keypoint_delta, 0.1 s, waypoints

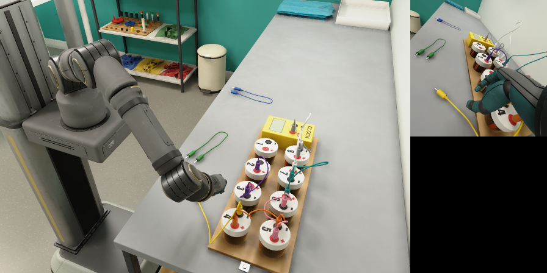R 3 638 545, -16 95 27, 85 0 52, 13, tips 13 21 104, 13 58 105, 5 36 62. Base. Camera 730, -1 63 78, 100 1 0

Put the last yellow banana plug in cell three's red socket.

R498559483476471556487471554t500500500i500501500m500500500 B500500500
